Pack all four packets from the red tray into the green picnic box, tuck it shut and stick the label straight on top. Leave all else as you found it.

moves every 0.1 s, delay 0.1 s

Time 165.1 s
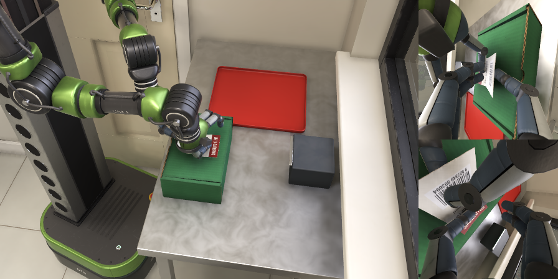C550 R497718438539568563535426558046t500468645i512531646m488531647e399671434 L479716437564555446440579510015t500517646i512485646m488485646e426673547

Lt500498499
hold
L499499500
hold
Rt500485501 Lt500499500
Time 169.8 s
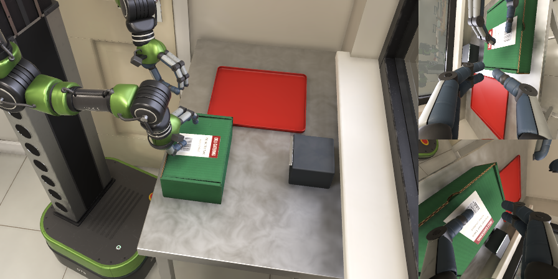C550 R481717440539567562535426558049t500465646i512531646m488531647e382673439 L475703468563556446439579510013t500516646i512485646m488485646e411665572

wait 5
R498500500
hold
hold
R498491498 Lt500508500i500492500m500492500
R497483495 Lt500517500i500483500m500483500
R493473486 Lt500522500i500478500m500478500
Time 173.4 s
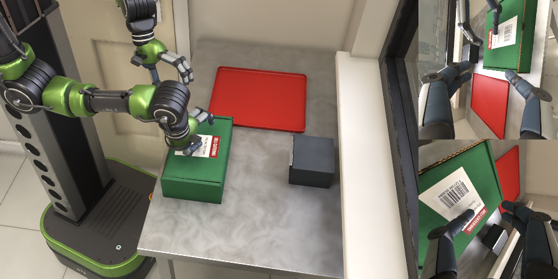C550 R491716438539568563535426558048t500467646i512531646m488531647e393672436 L475703468563556446439579510060t500539646i512462646m488462646e411665572

R488507504
R483504504
R480503504
R478502504t500497500
R477501504t500496500
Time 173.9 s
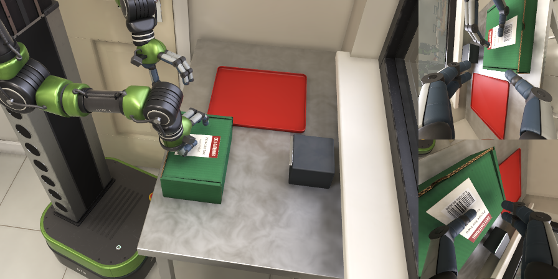C550 R486718440540567562535426558044t500471645i512531646m488531647e387673437 L475703468563556446439579510060t500539646i512462646m488462646e411665572

R479501503
R482501503t500495501
R487501502t500494501
hold
Rt500493501
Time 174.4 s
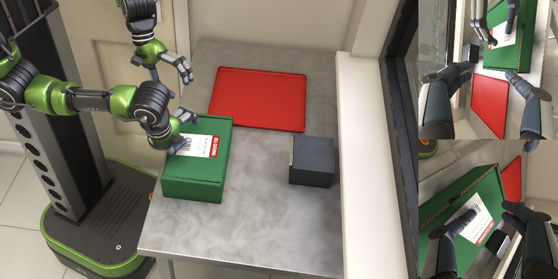C550 R480718441540567562534426558044t500470645i512531646m488531647e381673439 L475703468563556446439579510060t500539646i512462646m488462646e411665572

hold
Rt500493501
hold
R498500500t500492501
R497495499
R496487497t500491501
R493478493
R489471488t500498500
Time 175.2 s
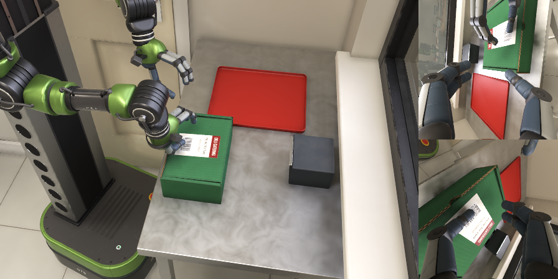C550 R479717441539568562535426558051t500463646i512531646m488531647e381673439 L475703468563556446439579510060t500539646i512462646m488462646e411665572

R480470480t500504500
R471472473t500506500
R464475468
R462478467
R465482470
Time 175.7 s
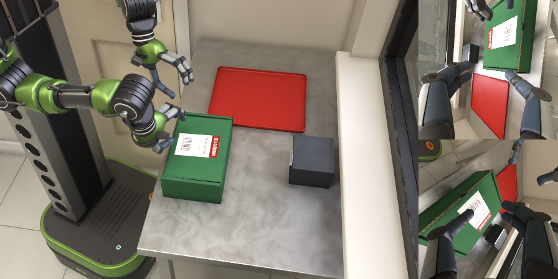C550 R470706431540567562535426558048t500467646i512531646m488531647e377673440 L475703468563556446439579510060t500539646i512462646m488462646e411665572

R472486476
R482491485
hold
hold
hold
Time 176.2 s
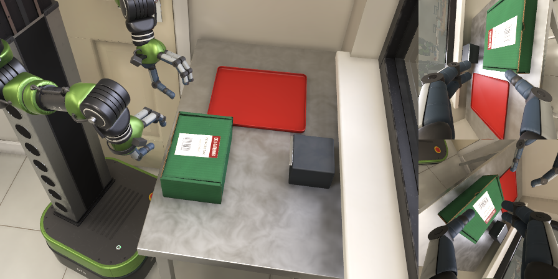C550 R462701424539567563535426558047t500467646i512531646m488531647e375673442 L475703468563556446439579510060t500539646i512462646m488462646e411665572

hold
hold
hold
hold
hold
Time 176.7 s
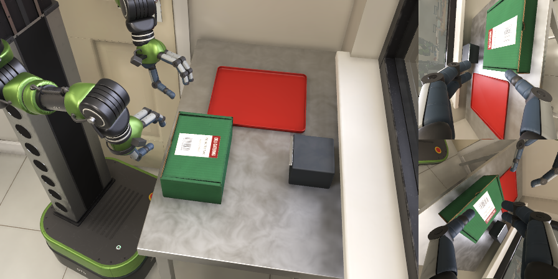C550 R462701424539567563535426558047t500467646i512531646m488531647e375673442 L475703468563556446439579510060t500539646i512462646m488462646e411665572

hold
hold
hold
hold
hold
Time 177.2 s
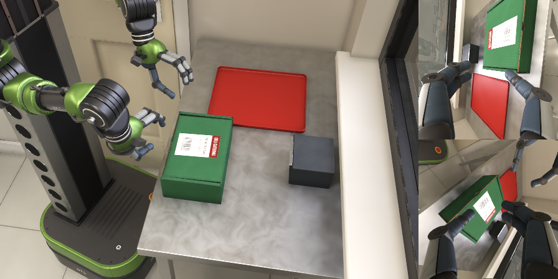C550 R462701424539567563535426558047t500467646i512531646m488531647e375673442 L475703468563556446439579510060t500539646i512462646m488462646e411665572

done
